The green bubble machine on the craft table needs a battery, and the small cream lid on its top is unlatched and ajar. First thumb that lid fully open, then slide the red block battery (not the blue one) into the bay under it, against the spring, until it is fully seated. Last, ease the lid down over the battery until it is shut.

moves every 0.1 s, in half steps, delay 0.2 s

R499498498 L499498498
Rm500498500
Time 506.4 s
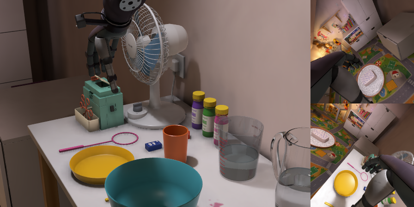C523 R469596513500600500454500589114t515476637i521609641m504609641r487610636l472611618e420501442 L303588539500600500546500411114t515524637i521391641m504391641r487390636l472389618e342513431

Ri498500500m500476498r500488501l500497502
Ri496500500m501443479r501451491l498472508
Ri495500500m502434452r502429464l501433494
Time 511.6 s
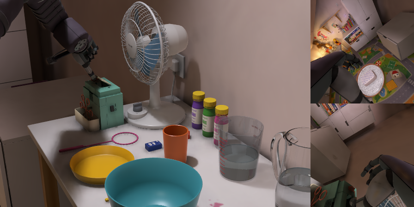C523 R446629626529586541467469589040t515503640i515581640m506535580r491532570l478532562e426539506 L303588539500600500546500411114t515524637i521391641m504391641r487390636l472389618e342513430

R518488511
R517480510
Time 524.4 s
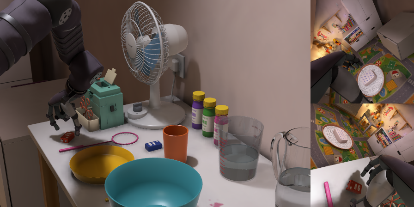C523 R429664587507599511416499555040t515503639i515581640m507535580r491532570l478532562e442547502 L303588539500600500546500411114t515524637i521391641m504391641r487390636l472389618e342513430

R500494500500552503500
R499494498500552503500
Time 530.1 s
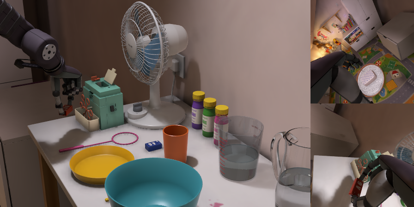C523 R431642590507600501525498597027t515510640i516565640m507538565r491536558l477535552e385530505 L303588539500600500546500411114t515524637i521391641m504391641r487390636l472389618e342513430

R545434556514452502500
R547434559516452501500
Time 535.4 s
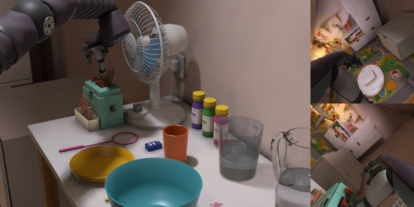C523 R449629630493593536447466578041t516502639i515581641m507535580r491532570l478532562e431560514 L303588539500600500546500411114t515524637i521391641m504391641r487390636l472389618e342513430

R509516478500498500500
R505514486
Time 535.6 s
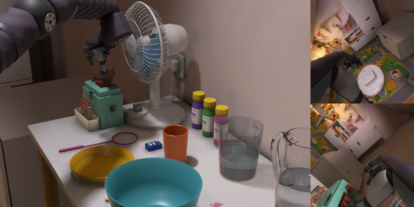C523 R451630627493593536447466578041t516502639i515581641m507535580r491532570l478532562e433558513 L303588539500600500546500411114t515524637i521391641m504391641r487390636l472389618e342513430

R501514494
R498512497
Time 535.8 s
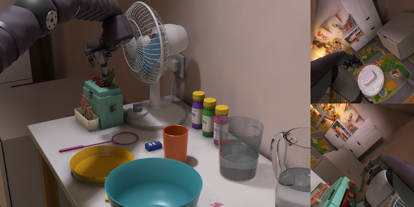C523 R452631626493593536446466577041t516502639i515581641m507535580r491532570l478532562e433558512 L303588539500600500546500411114t515524637i521391641m504391641r487390636l472389618e342513430

R499508498
R499504498
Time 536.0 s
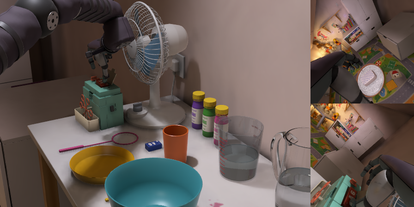C523 R452632626493593536446466577041t516502639i515581641m507535580r491532570l478532562e434558512 L303588539500600500546500411114t515524637i521391641m504391641r487390636l472389618e342513430

R497494500
R494484505
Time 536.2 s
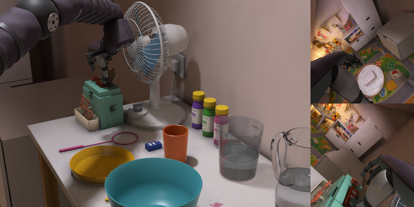C523 R452633626493593536446466577041t516502639i515581641m507535580r491532570l478532562e434559512 L303588539500600500546500411114t515524637i521391641m504391641r487390636l472389618e342513430

R488476514
R483474520
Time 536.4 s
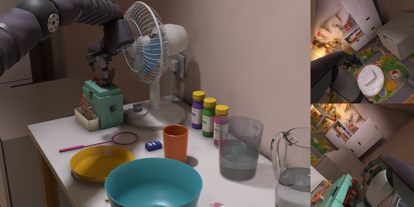C523 R452633626493593536446466577041t516502639i515581641m507535580r491532570l478532562e433559513 L303588539500600500546500411114t515524637i521391641m504391641r487390636l472389618e342513430

R481482522
R484490519
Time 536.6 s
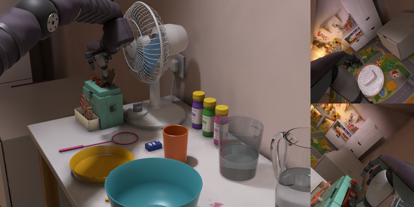C523 R451631627493593536446466577041t516502639i515581641m507535580r491532570l478532562e432560513 L303588539500600500546500411114t515524637i521391641m504391641r487390636l472389618e342513430

R490498513
R495504506
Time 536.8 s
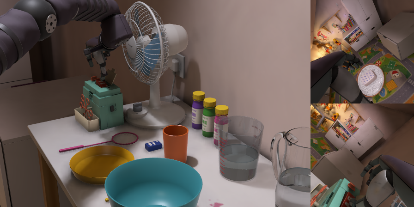C523 R449630629493593536446466577041t516502639i515581641m507535580r491532570l478532562e431561514 L303588539500600500546500411114t515524637i521391641m504391641r487390636l472389618e342513430

R497510502
R497510500
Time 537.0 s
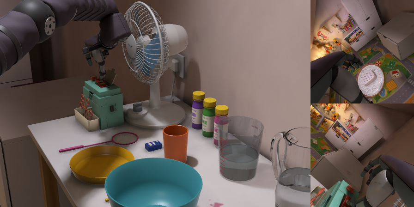C523 R449630631493593536446466577041t516502639i515581641m507535580r491532570l478532562e431562515 L303588539500600500546500411114t515524637i521391641m504391641r487390636l472389618e342513430

R496510501
R496508501
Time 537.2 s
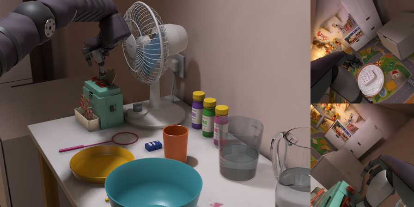C523 R449631631493593536446466577041t516502639i515581641m507535580r491532570l478532562e431563515 L303588539500600500546500411114t515524637i521391641m504391641r487390636l472389618e342513430

R496508501t499501500
R497508500
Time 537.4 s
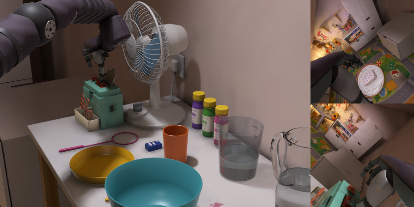C523 R449632631493593536446466577041t516502639i515581641m507535580r491532570l478532562e431564515 L303588539500600500546500411114t515524637i521391641m504391641r487390636l472389618e342513430

R497508500
R499506498
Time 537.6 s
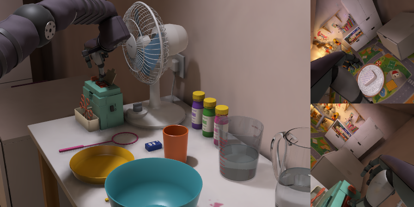C523 R448633631493593536446466577040t515502639i515581641m507535580r491532570l478532562e430565516 L303588539500600500546500411114t515524637i521391641m504391641r487390636l472389618e342513430

hold
R500504497
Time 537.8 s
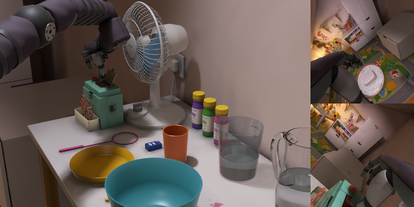C523 R448634632493593536446466577040t515503639i515581641m507535580r491532570l478532562e430565516 L303588539500600500546500411114t515524637i521391641m504391641r487390636l472389618e342513430

hold
hold
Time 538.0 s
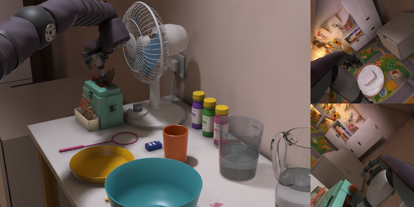C523 R448634632493593536446466577040t515503639i515581641m507535580r491532570l478532562e430566516 L303588539500600500546500411114t515524637i521391641m504391641r487390636l472389618e342513430

R498492497
R498484497t500499501
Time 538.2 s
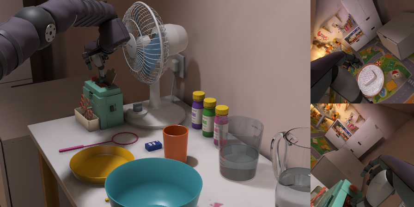C523 R448634632493593536446466577039t515503639i515581641m507535580r491532570l478532562e431566516 L303588539500600500546500411114t515524637i521391641m504391641r487390636l472389618e342513430

R501472494
R503460490
R505452486e495472494
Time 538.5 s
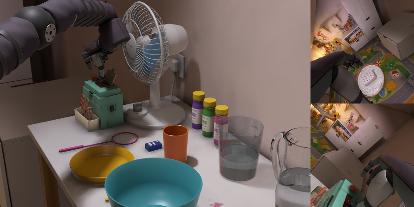C523 R448634632493593536446467577040t515503640i515581641m507535580r491532570l478532562e430565516 L303588539500600500546500411114t515524637i521391641m504391641r487390636l472389618e342513430

R505452486
R503462490
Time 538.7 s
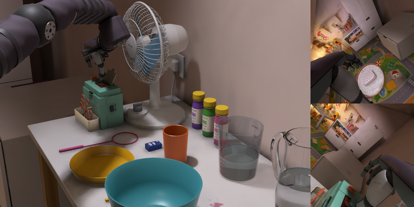C523 R449631631493593536446466577040t515502640i515581641m507535580r491532570l478532562e431562515 L303588539500600500546500411114t515524637i521391641m504391641r487390636l472389618e342513430

hold
Rt500500499
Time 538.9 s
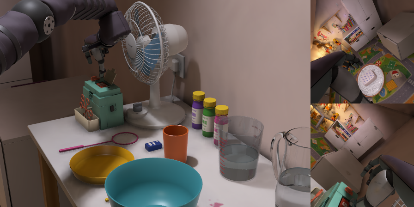C523 R449627630493593536446466577040t515502640i515581641m507535580r491532570l478532562e430560515 L303588539500600500546500411114t515524637i521391641m504391641r487390636l472389618e342513430

hold
hold
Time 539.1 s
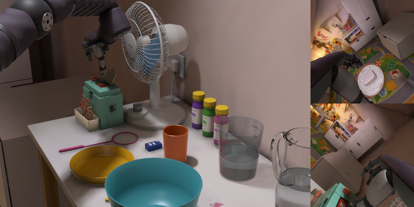C523 R449626630493593536446466577040t515502640i515581641m507535580r491532570l478532562e430559514 L303588539500600500546500411114t515524637i521391641m504391641r487390636l472389618e342513430

R502492496506500491500
R502486496511500482500
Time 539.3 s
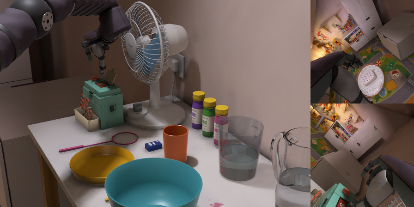C523 R449625630493593536446466577040t515502639i515581641m507535580r491532570l478532562e430559514 L303588539500600500546500411114t515524637i521391641m504391641r487390636l472389618e342513430

R505480496518500471500
R505476496522500466500
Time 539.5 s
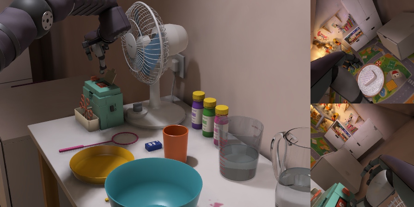C523 R450625630497592538445467576040t515502639i515581641m507535580r491532570l478532562e430557514 L303588539500600500546500411114t515524637i521391641m504391641r487390636l472389618e342513430

R508478497523500465500
R514478499520500467500
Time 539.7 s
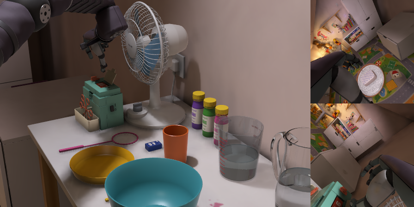C523 R450623631504590543442467574040t515502639i515581641m507535580r491532570l478532562e429552512 L303588539500600500546500411114t515524637i521391641m504391641r487390636l472389618e342513430

R526480508516500475500
R539484518510500483500
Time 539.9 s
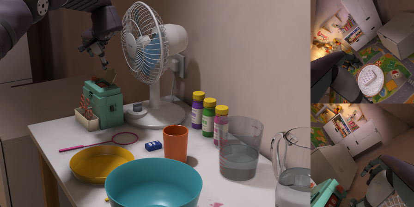C523 R451622631511587548440468573040t515502639i515581641m507535580r491532570l478532562e429550511 L303588539500600500546500411114t515524637i521391641m504391641r487390636l472389618e342513430

R546496525
R545510526
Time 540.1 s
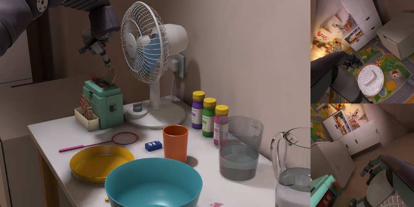C523 R455620632518584552437469571040t515502639i515581641m507535580r491532570l478532562e430548510 L303588539500600500546500411114t515524637i521391641m504391641r487390636l472389618e342513430

R534522519
R522528513
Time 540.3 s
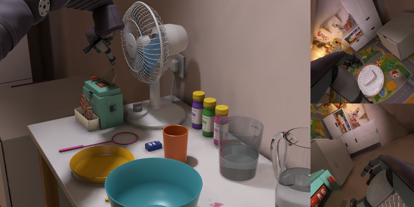C523 R458620634519583552437470571040t515502639i515581641m507535580r491532570l478532562e430550511 L303588539500600500546500411114t515524637i521391641m504391641r487390636l472389618e342513430

R502528499
R482522486
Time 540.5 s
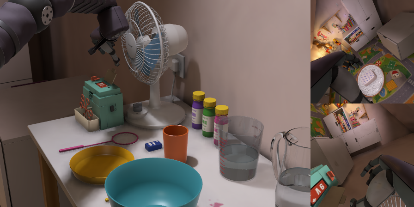C523 R461623636519583552436470571040t515502639i515581641m507535580r491532570l478532562e431557513 L303588539500600500546500411114t515524637i521391641m504391641r487390636l472389618e342513430

R469506479
R466488475
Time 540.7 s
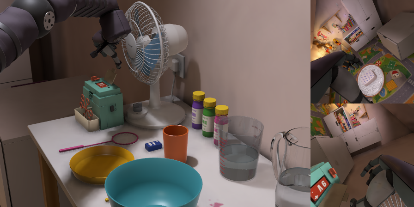C523 R461625636519583552436470571040t515502639i515581641m507535580r491532570l478532562e431558513 L303588539500600500546500411114t515524637i521391641m504391641r487390636l472389618e342513430

R464482475
R461482475
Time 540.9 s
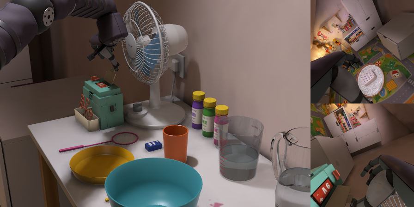C523 R458625634519583552437470571040t514503639i515581641m507535580r491532570l478532562e431554512 L303588539500600500546500411114t515524637i521391641m504391641r487390636l472389618e342513430

R460488473
R457494470
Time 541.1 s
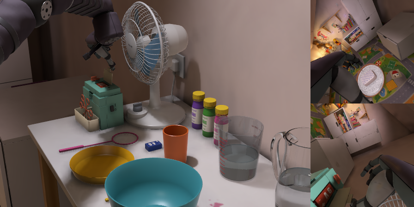C523 R455624633519583552437470571040t514503639i515581641m507535580r491532570l478532562e430550510 L303588539500600500546500411114t515524637i521391641m504391641r487390636l472389618e342513430

R458504471
R460510473
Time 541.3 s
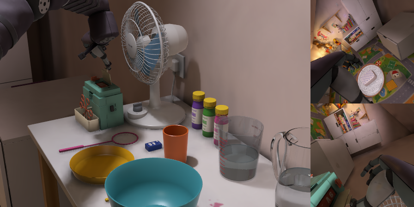C523 R452624631519583552437470571040t514503639i515581641m507535580r491532570l478532562e430546508 L303588539500600500546500411114t515524637i521391641m504391641r487390636l472389618e342513430

R465518477
R472522479
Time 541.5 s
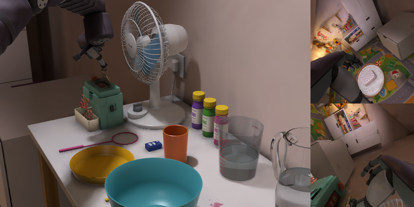C523 R449624629519583552437470571040t514503639i515581641m507535580r491532570l478532562e430545507 L303588539500600500546500411114t515524637i521391641m504391641r487390636l472389618e342513430

R477522482
R482520486
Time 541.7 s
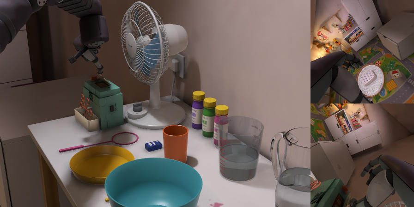C523 R446626627519583552437470571040t515503639i515581641m507535580r491532570l478532562e431542506 L303588539500600500546500411114t515524637i521391641m504391641r487390636l472389618e342513430

R486518488
R490516490
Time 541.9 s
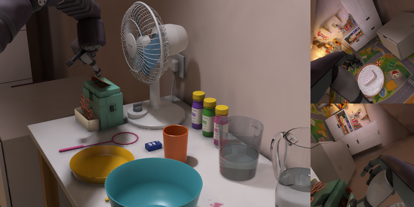C523 R445628626519583552437470571040t514503639i515581641m507535580r491532570l478532562e431542506 L303588539500600500546500411114t515524637i521391641m504391641r487390636l472389618e342513430

R492512493e498506504
R492508493e498504504
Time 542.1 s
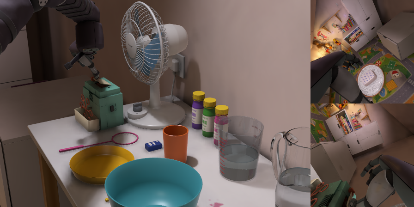C523 R444629625519583552437470571040t515503639i515581641m507535580r491532570l478532562e431542506 L303588539500600500546500411114t515524637i521391641m504391641r487390636l472389618e342513430

R494506495e498504504
Re500504503
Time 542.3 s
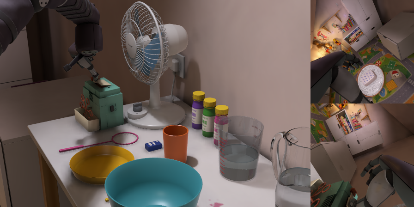C523 R443631625519583552437470571040t515503639i515581641m507535580r491532570l478532562e432543506 L303588539500600500546500411114t515524637i521391641m504391641r487390636l472389618e342513430

R498502497
hold
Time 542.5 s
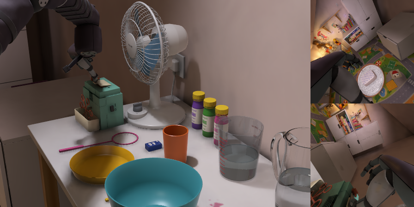C523 R443631625519583552437470571040t515503639i515581641m507535580r491532570l478532562e432543506 L303588539500600500546500411114t515524637i521391641m504391641r487390636l472389618e342513430

R500500497
R500500497
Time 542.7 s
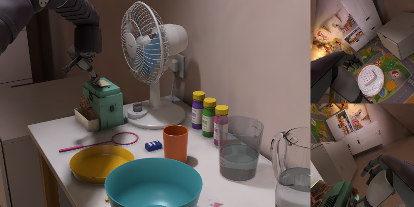C523 R443632625519583552437470571040t515503639i515581641m507535580r491532570l478532562e432543506 L303588539500600500546500411114t515524637i521391641m504391641r487390636l472389618e342513430

R500500497
R499502498
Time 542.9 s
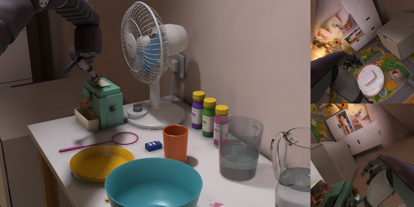C523 R443632625519583552437470571040t515503639i515581641m507535580r491532570l478532562e432543506 L303588539500600500546500411114t515524637i521391641m504391641r487390636l472389618e342513430

hold
hold
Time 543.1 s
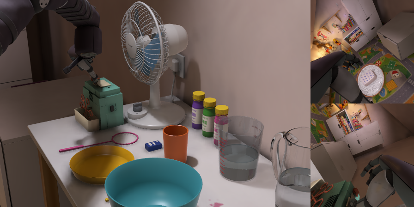C523 R443632625519583552437470571040t515503639i515581641m507535580r491532570l478532562e432543506 L303588539500600500546500411114t515524637i521391641m504391641r487390636l472389618e342513430

R499500496
hold
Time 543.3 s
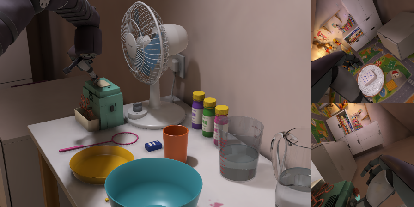C523 R443632625519583552437470571040t515503639i515581641m507535580r491532570l478532562e432544506 L303588539500600500546500411114t515524637i521391641m504391641r487390636l472389618e342513430

hold
hold
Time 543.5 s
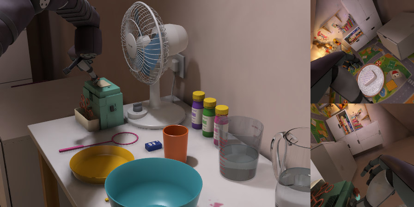C523 R443633625519583552437470571040t514503639i515581641m507535580r491532570l478532562e432544506 L303588539500600500546500411114t515524637i521391641m504391641r487390636l472389618e342513430

R499494498t501500500
R499490498t501493501i500507500
R499478498t501479500i500519500
R499464496t501482500i500518500
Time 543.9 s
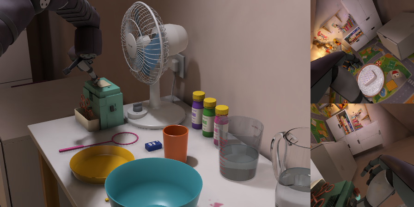C523 R443633625519583552437470571040t515503639i515581641m507535580r491532570l478532562e432543506 L303588539500600500546500411114t515524637i521391641m504391641r487390636l472389618e342513430

R498448487t500487499
R495434476t500497500
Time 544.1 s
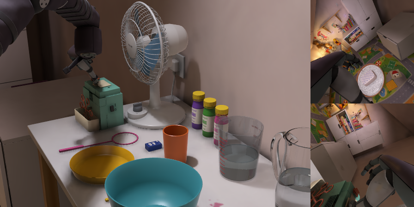C523 R443631625519583552437470571061t515489640i515594641m507535580r491532570l478532562e431542506 L303588539500600500546500411114t515524637i521391641m504391641r487390636l472389618e342513430

R489428456t499500500
R483426435t500502500
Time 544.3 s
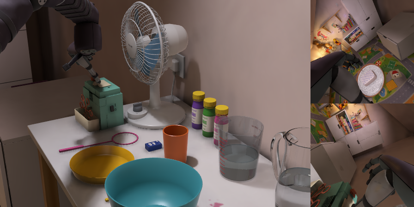C523 R443627624519583552436470571070t515482639i515600641m507535580r491532570l478532562e431539504 L303588539500600500546500411114t515524637i521391641m504391641r487390636l472389618e342513430

R478430414
R475432404
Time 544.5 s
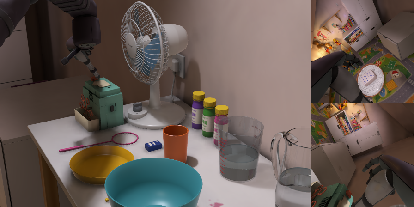C523 R442623622519583552437470571070t515482640i515600641m507535580r491532570l478532562e430536502 L303588539500600500546500411114t515524637i521391641m504391641r487390636l472389618e342513430

R478442408500500500500
R482452426
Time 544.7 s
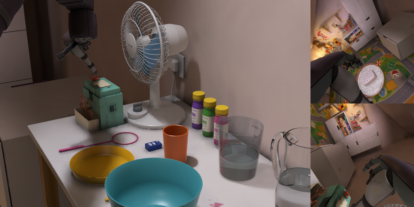C523 R440616614519583553437470571069t515484640i515600641m507535580r491532570l478532562e430526493 L303588539500600500546500411114t515524637i521391641m504391641r487390636l472389618e342513430

R488470451
hold
